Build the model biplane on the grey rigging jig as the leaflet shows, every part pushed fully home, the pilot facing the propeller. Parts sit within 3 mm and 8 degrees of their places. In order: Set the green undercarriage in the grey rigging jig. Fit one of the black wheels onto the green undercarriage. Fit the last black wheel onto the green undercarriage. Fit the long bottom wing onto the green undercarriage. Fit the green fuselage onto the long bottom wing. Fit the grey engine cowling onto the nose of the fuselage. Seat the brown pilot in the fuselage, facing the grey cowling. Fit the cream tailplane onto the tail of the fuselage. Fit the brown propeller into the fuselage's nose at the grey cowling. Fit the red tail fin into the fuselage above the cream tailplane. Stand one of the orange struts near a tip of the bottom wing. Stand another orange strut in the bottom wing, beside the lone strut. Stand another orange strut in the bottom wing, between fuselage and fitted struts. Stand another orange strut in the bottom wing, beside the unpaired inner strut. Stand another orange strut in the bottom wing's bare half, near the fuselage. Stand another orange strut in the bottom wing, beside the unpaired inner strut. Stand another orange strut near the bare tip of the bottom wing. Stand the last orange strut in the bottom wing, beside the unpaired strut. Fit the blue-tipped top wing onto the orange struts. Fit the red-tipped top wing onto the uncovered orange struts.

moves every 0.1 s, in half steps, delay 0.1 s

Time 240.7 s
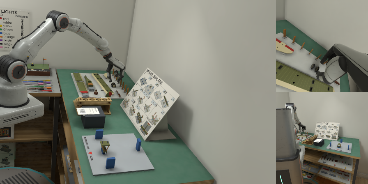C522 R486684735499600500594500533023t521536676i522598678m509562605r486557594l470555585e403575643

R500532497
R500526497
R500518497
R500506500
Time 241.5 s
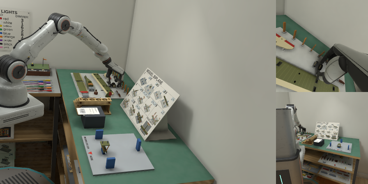C522 R486692735500600500595500533023t521536676i522598678m509562605r486557594l470555585e404578645

Rt500504501i499495500
Rt500504500
Rt500505500i500495500
Rt500505500i500494500
Ri501494500
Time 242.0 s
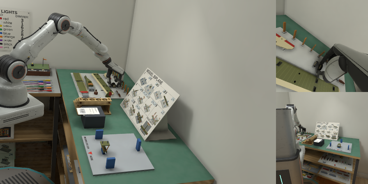C522 R486692735500600500595500533014t521541677i522592678m509562606r486557594l470555585e404578645

Rt500504500i500499500
Rt501504499i501494498m500500499r500500499l501500499
Rt501510497i501488496m500499495r500500496l501500496
Rt501514495i502484495r500500496
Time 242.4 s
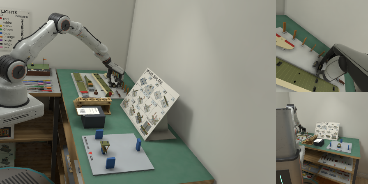C522 R486692735500600500595500533012t521542677i522590678m509562604r486557592l470556583e404578645

Rt501515496m500500495r500500496l501501496
Rm500500495r500500496l501501496
Rr500500496
Rm500500496r500501496l500501497
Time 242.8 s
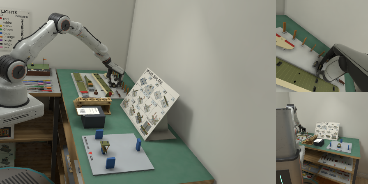C522 R486692735500600500595500533011t521543676i522589678m509562597r486557587l470557578e404578645

Rm500500496r500501496l500501497
hold
R500492497m500500496r499501497l500501497
R500480497
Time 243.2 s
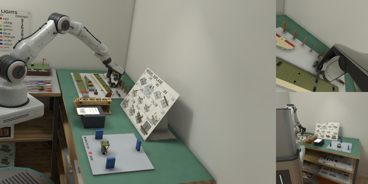C522 R486691735500600500595500533012t521543676i522589678m509562593r486558582l470558575e404578645

R500460497m500501497r500502498l500501498
R500440500
R500422497m500502498r500502498l500501499
R500402494
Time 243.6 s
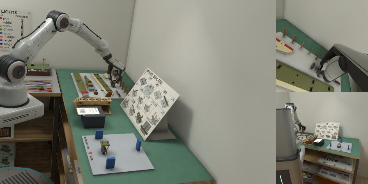C522 R486679735500600501594499533012t521543676i522589678m509564590r486560580l469559573e401573642

R500398480497500503500
R501408456496500507500
R506432429493500510500
R506462407492500511500
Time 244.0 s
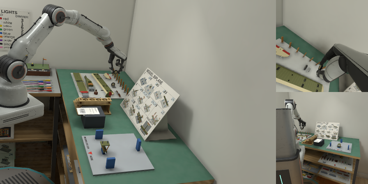C522 R487660727497600498594503533013t521543676i522589678m509564589r486560579l469560572e398564634

R506486395490502513500
R506498390490502513500
R507500388490502513500
R507500388491502514500
